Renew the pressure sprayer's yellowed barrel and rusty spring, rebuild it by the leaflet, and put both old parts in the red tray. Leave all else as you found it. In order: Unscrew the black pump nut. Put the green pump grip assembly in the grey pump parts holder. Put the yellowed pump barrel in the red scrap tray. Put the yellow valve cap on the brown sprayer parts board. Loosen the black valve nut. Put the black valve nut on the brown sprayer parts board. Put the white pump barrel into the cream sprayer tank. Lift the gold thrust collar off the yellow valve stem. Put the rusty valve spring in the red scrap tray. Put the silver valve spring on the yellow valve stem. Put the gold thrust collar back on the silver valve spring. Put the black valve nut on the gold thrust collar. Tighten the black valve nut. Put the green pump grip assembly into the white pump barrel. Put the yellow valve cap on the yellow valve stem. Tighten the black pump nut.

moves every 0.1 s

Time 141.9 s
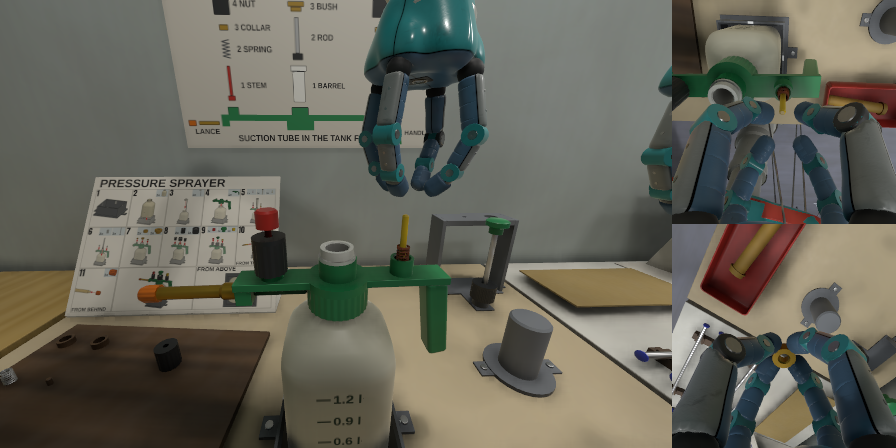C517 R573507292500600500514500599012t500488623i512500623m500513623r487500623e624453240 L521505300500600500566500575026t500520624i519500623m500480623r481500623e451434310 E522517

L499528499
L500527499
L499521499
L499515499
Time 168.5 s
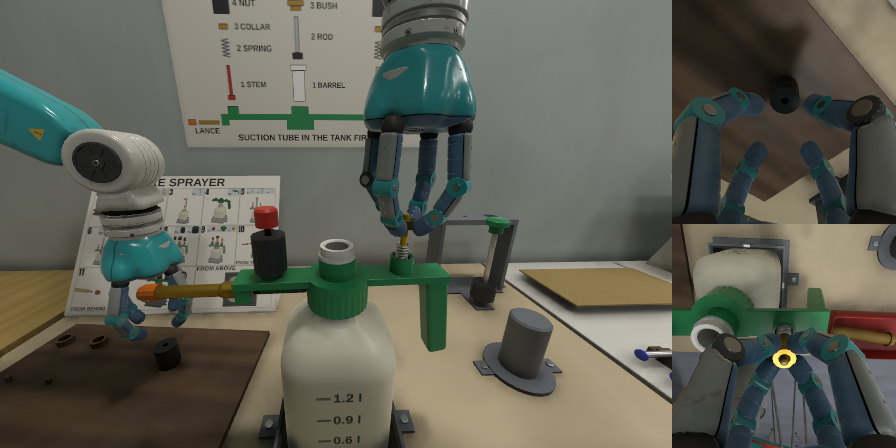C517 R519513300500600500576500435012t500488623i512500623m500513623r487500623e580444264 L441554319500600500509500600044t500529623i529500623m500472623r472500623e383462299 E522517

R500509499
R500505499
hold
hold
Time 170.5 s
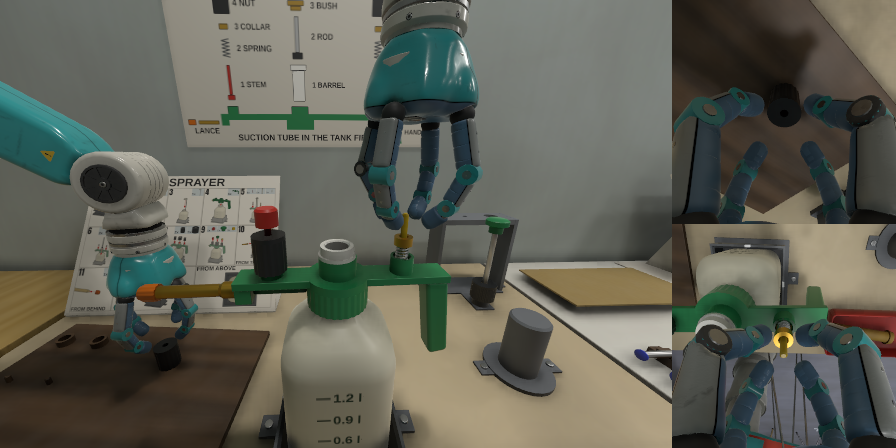C517 R519509300500600500575500434029t500479623i521500623m500521623r479500623e580443264 L441561319499600500509500600044t500529623i529500623m500472623r472500623e384465301 E522517

R509473501500504500500 L500523499
R524478504500508500500 L500516499
R541483507500512500500 L500509500
R554488509500514500500
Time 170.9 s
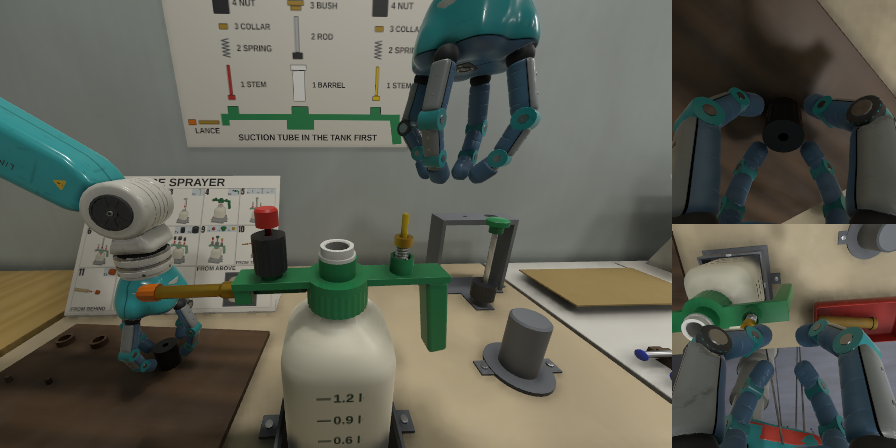C517 R532500303500600500565500424029t500479623i521500623m500521623r479500623e587438260 L441568319500600500509500600044t500529623i529500623m500472623r472500623e386469303 E522517

R561491511500516500500
R563492512500518499500e534497482
R562492512500518499500e530498482
R560491511500517500500e527500483
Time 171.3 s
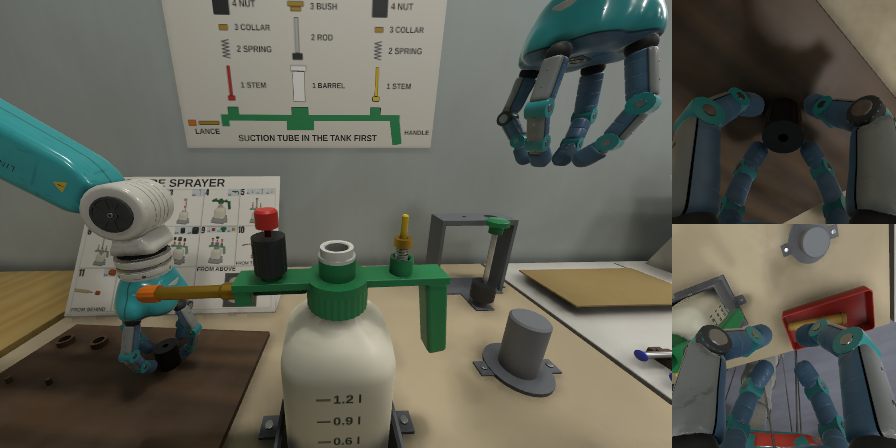C517 R559497308500600500544500410029t500479623i521500623m500521623r479500623e602438252 L441568319500600500509500600044t500529623i529500623m500472623r472500623e386470304 E522517

R555492510500514500500
R545494508500510499500
R529495505500506499500
R512497502
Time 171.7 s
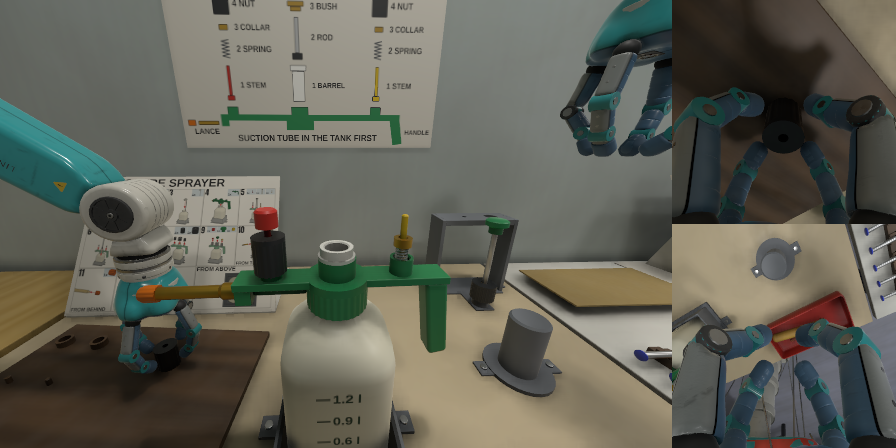C517 R575495311500600500532500405029t500479623i521500623m500521623r479500623e610439247 L441568319500600500509500600044t500529623i529500623m500472623r472500623e386470304 E522517

hold
hold
hold
Lt500495500i495500500m500504500r506500500
hold
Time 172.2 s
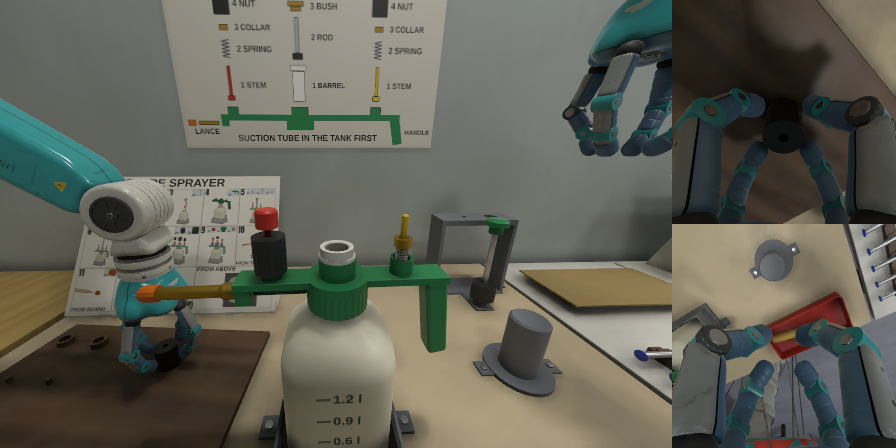C517 R576495311500600500532500405029t500479623i521500623m500521623r479500623e610439247 L441568319500600500509500600039t500526623i527500623m500473623r474500624e386470304 E522517

Lt500495500i495500500m500504500r506500500
Lt500495500i495500500m500504500r506500499
Lt500495500i495500500m500504500r506500499
Lt500495500i495500500m500504500r505500500
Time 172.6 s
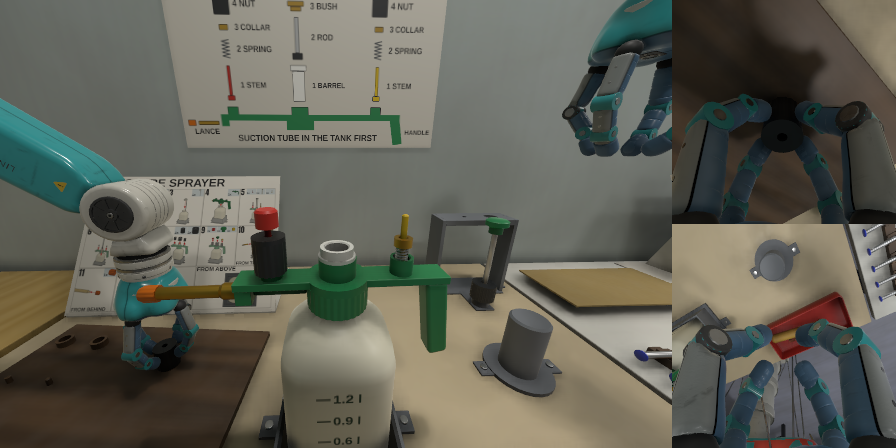C517 R575495311500600500532500405029t500479623i521500623m500521623r479500623e610439247 L441568319500600500509500600029t500520623i522500623m500478623r480500623e386470304 E522517

Lt500495500i497500500m500504500r502500500
Lt500500499i500500499m500502501r499500500
Lt500495497i491500496m500507497r508500496
Lt500490495i484500493m500514493r516500492
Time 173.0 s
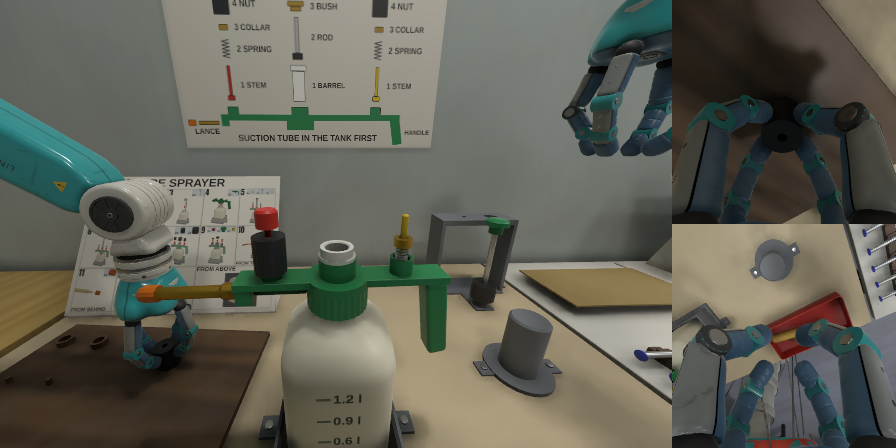C517 R575495311500600500532500405029t500479623i521500623m500521623r479500623e610439247 L441568319500600500509500600027t500519623i521500623m500479624r481500623e386470304 E522517

Lt500486493i479500490m500519489r521500489
Lm500518491r520500490
L500495499
L500488499t500487494
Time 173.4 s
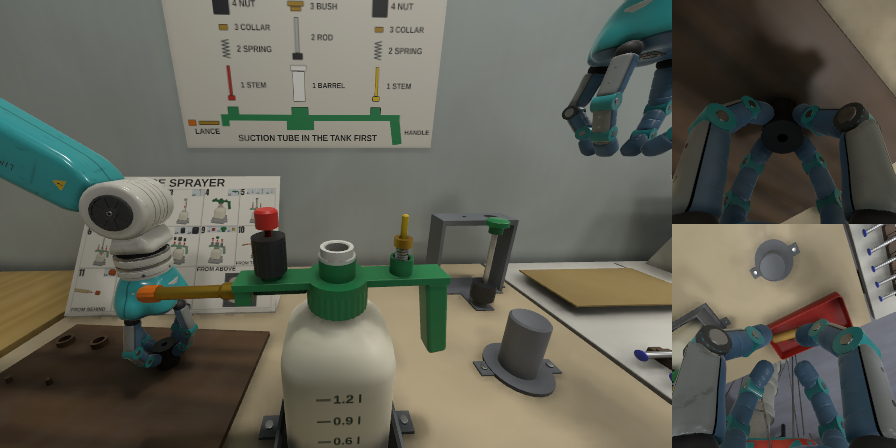C517 R575495311500600500532500405029t500479623i521500623m500521623r479500623e610439247 L441567319500600500509500600024t500518622i519500623m500481622r482500622e386469303 E522517

L500476500500501500500
L500464499500502500500
L502453499500504500500
L505444498500507500500e492473486
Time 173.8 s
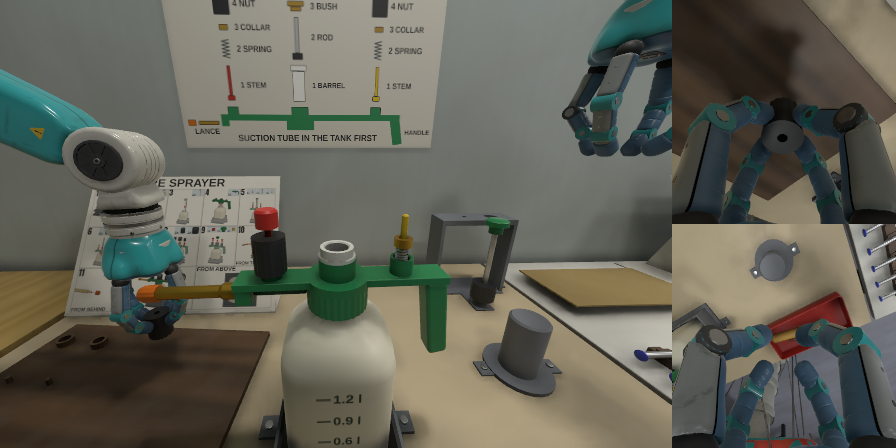C517 R575495311500600500532500405029t500479623i521500623m500521623r479500623e610439247 L442551319500600500514500599024t500518623i519500623m500481622r482500622e383463299 E522517

L513441496500509500500e498475491
L525444493500510500500e506480500
L535450490500510500500e516484510
R500499499 L541455488499510500500e523484516
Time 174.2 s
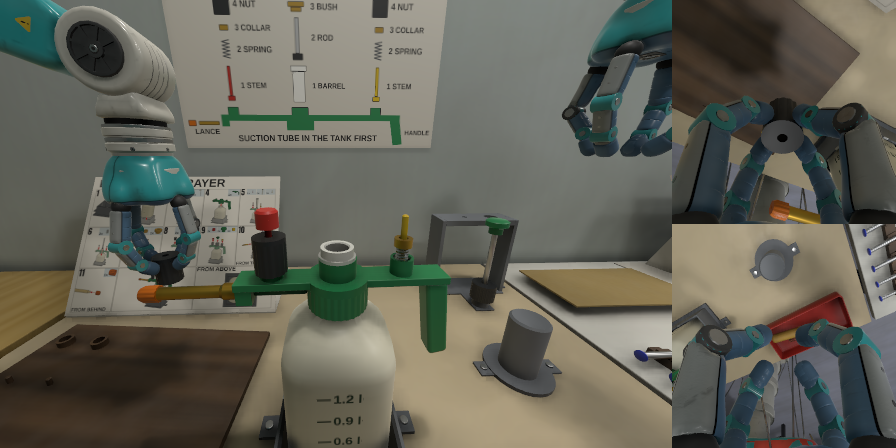C517 R575495311500600500532500405029t500479623i521500623m500521623r479500623e610439247 L453528316500600501528500596024t500518623i519500623m500481622r482500622e385453299 E522517

L544456487499510500500
L545456487500510500500
L545456487500511500500
L545456487500511500500
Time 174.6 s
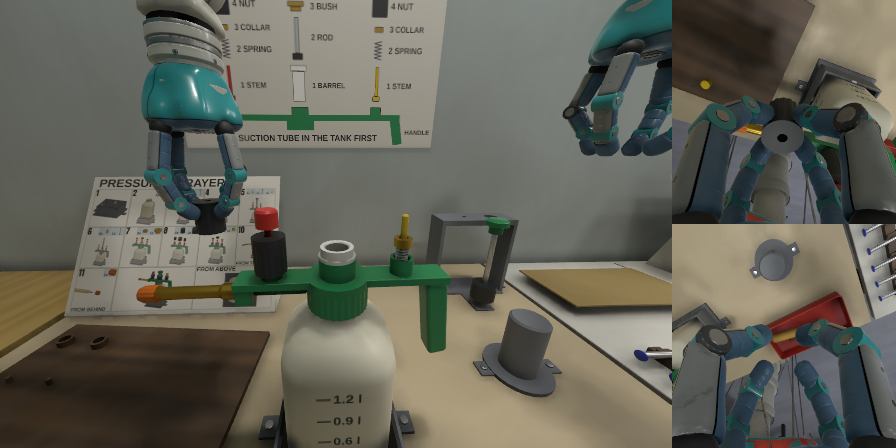C517 R575495311500600500532500405029t500479623i521500623m500521623r479500623e610439247 L473509310499600500543500590024t500518623i519500623m500481622r482500622e399446306 E522517

L547461486500511499500
L551468485500510499500e549482512
L555479484500510500500e556485511
L558491483500510500500e561492510
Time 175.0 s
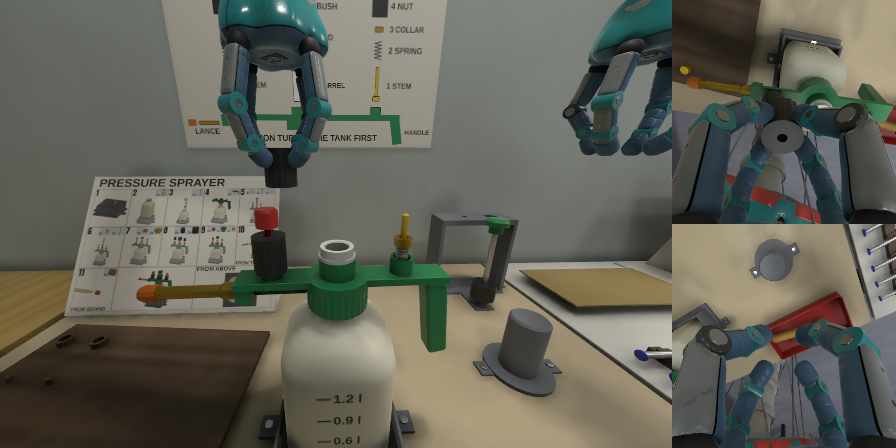C517 R575495311500600500532500405029t500479623i521500623m500521623r479500623e610438247 L495498304499600500556500583024t500518623i519500623m500481622r482500622e420438312 E522517

L558499483500509500500e561497507
L554502484500507499500
L545502486500506499500
L534501489500504499500
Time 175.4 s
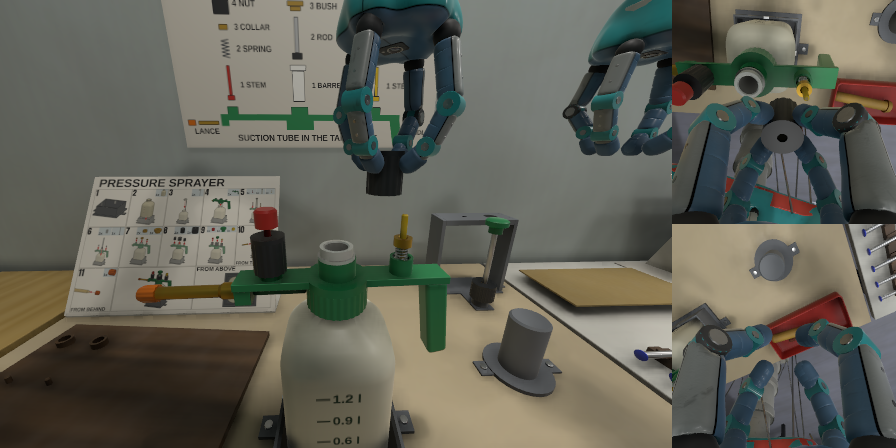C517 R575495311500600500532500405029t500479623i521500623m500521623r479500623e610439247 L515499298499600500564501577024t500518623i519500623m500481622r482500622e444438313 E522517

L520500493500503500500
L508499497
L501499499501500499500
hold
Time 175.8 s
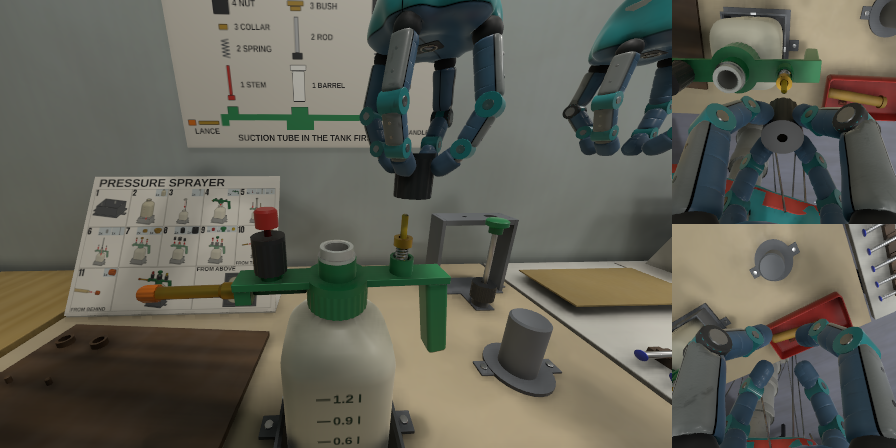C517 R575495311500600500532500405029t500479623i521500623m500521623r479500623e610439247 L520499296500600500566500575024t500518623i519500623m500481622r482500622e450439313 E522517

hold
L500500502500492500500
L500503505500484500500
L499505506500479500500i481501491r519501491
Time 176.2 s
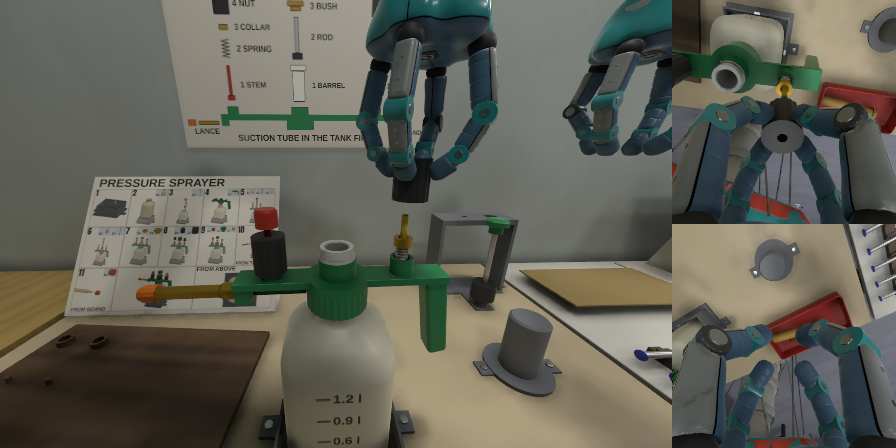C517 R575495311500600500532500405029t500479623i521500623m500521623r479500623e610439247 L520500298500600500557500582024t500518623i519500623m500481622r482500622e450438313 E522517

L499506506500479500500
L499511504500486500500
L499516502i481501491r519501490
L499518500
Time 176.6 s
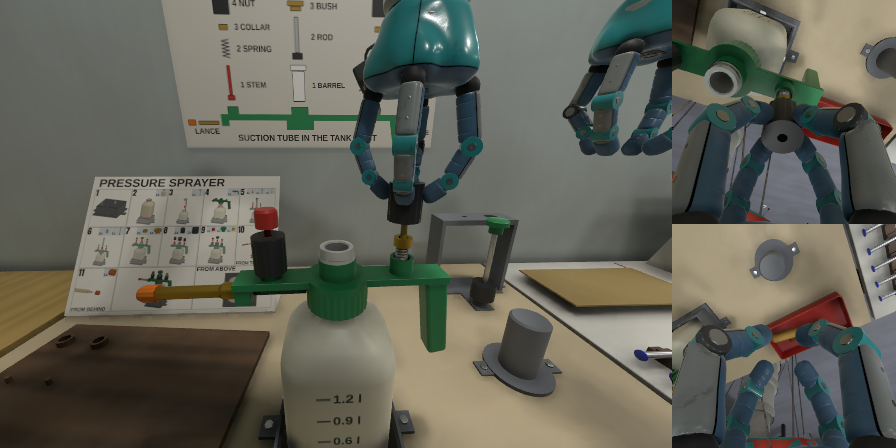C517 R575495311500600500532500405029t500479623i521500623m500521623r479500623e610439247 L520505300500600500539500592024t500518623i519500623m500481622r482500623e450440314 E522517

L500515499i481501491r519501490
L500508498i481501491r519501490
Li481501491r519501490
Li481501491r519501490
Li481501491r519501490
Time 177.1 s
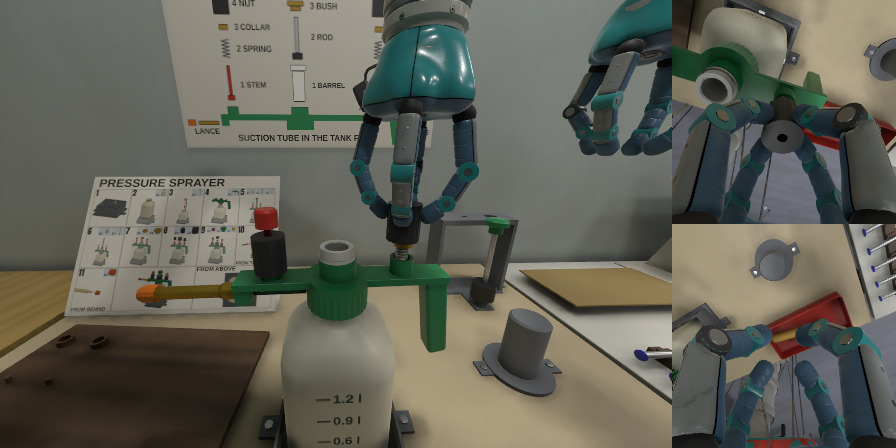C517 R575495311500600500532500405029t500479623i521500623m500521623r479500623e610439247 L520510300500600500539500592024t500518623i520500623m500481622r482500623e451442314 E522517

Li481501491r519501490
L500501500i481501491r519501490
L499503500i481502491r519502490
L499504499i481502491r519502490
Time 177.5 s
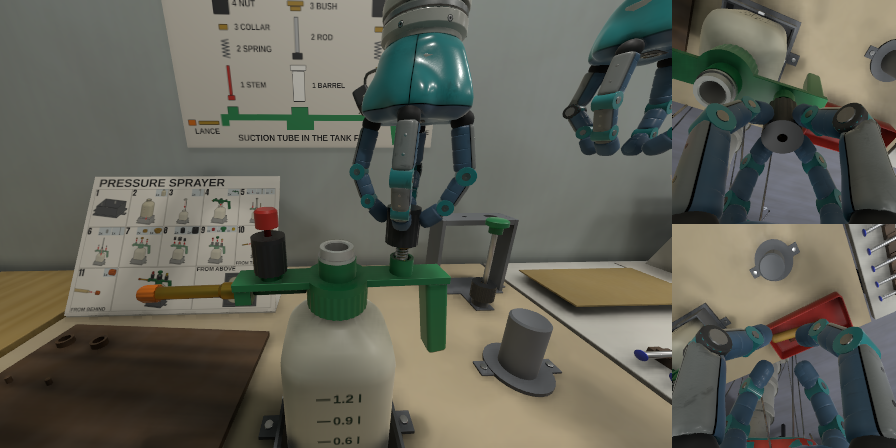C517 R575495311500600500532500405029t500479623i521500623m500521623r479500623e610439247 L520511300500600500539500592024t500518623i520500623m500481622r482500623e451443315 E522517

L500503499i481502491r519502490
L500503499i481502491r519502490
L500504499i481502491r519502490
L500504499i481502491r519502490
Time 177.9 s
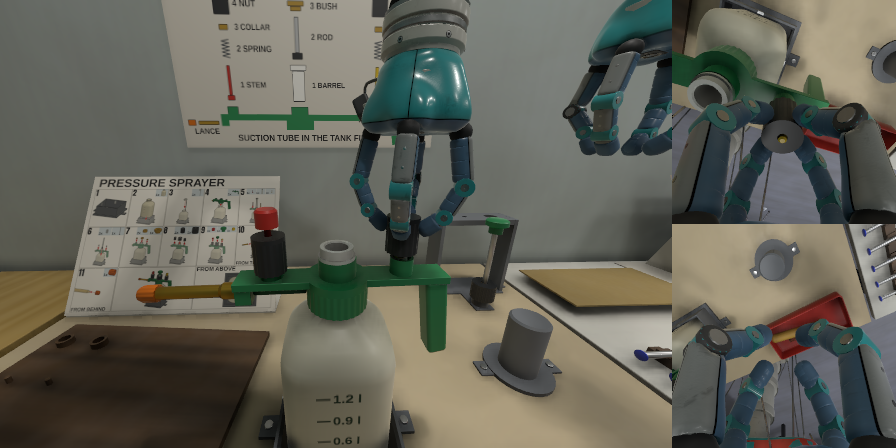C517 R575495311500600500532500405029t500479623i521500623m500521623r479500623e610439247 L520513300500600500539500592024t500518623i520500623m500481622r482500623e451444315 E522517

L500503499i481502491r519502490
L499503499i481502491r519502490
L499504499i481502491r519502490
Li481502491r519502490
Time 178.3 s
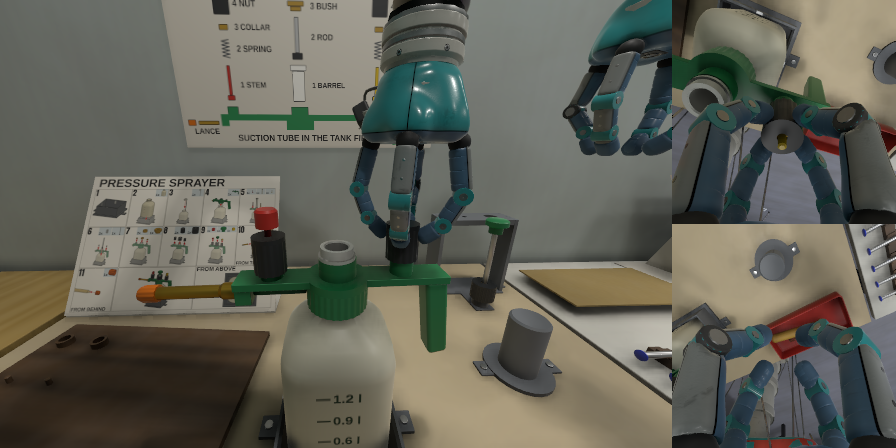C517 R575495311500600500532500405029t500479623i521500623m500521623r479500623e610439247 L520515300500600500539500592024t500518623i520500623m500481622r482500623e451445315 E522517

Li481502490r519502490
Li481502490r519502490
Li481502491r519502490
Li482502491r519502490
L499499499500502500500i482502491m499518491r519502490
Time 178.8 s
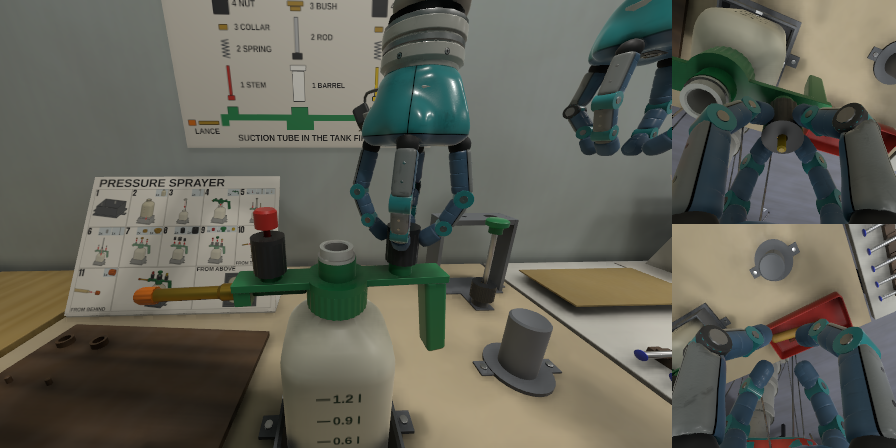C517 R575495311500600500532500405029t500479623i521500623m500521623r479500623e610439247 L520515300500600500539500592024t500518623i519500623m500480622r482500623e451445315 E522517

L499499499500513500500i482502491m499518491r519502490
L499499499500528500500i481502491m499518491r519502490
L499499499500542500500i482502491m499518491r519502490e500505502
L499499499500551500500i482502491m499518491r519502490
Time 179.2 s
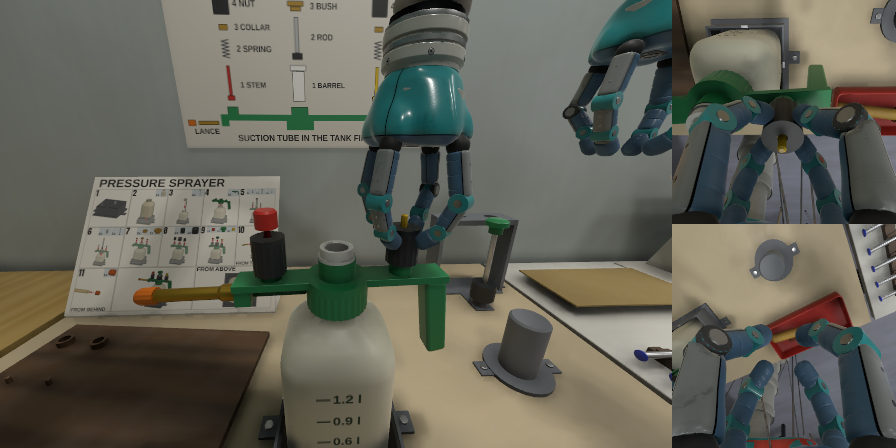C517 R575495311500600500532500405029t500479623i521500623m500521623r479500623e610439247 L520516300500600500570500571024t500518623i519500623m500481622r482500623e451447316 E522517

L499499499500555500500i482502491m499518491r519502490
L499499500499556500500i482502491m499518491r519502490
L499499500499556500500i482502491m499517491r519502490
L499499500500556500500i482502491m499518491r519502490
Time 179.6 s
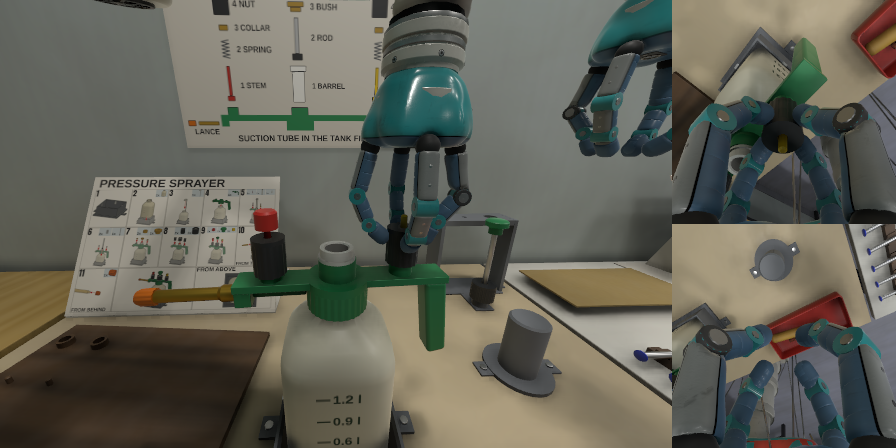C517 R575496311500600500532500405029t500479623i521500623m500521623r479500623e610439247 L520516300500600500599500488024t500518623i519500623m500481622r482500623e451451318 E522517

L499499500500556499500i482502491m499517491r519502490
L499499500500556499500i482502491m499517491r519502490e497506502
L499499500499556500500i482502491m499517491r519502490
L500498500500556500500i482502491m499517491r519502490
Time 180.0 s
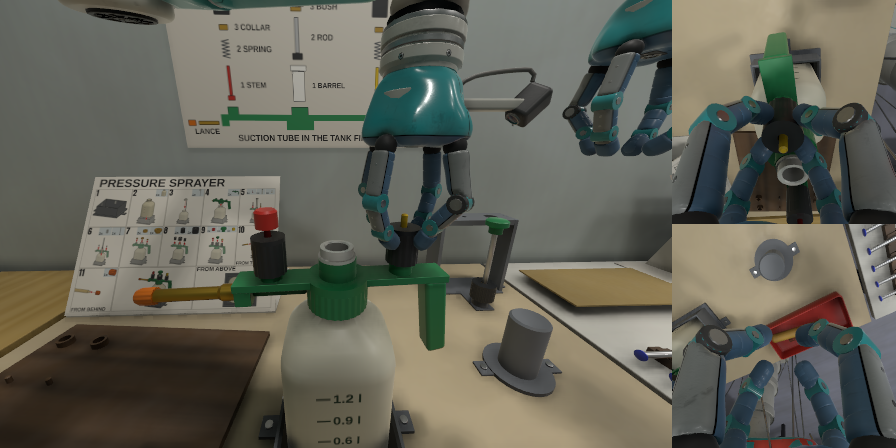C517 R575495311500600500532500405029t500479623i521500623m500521623r479500623e610439247 L520516300500600500558500419024t500518623i519500623m500481622r482500623e450454318 E522517

L500498500500556500500i482503491m499517491r519502490
L500499500500557500500i482503491m499517491r519503490
L500499500499556500500i482503491m499517491r519503490
L500498500499556500500i482503491m499517491r519503490e500505501
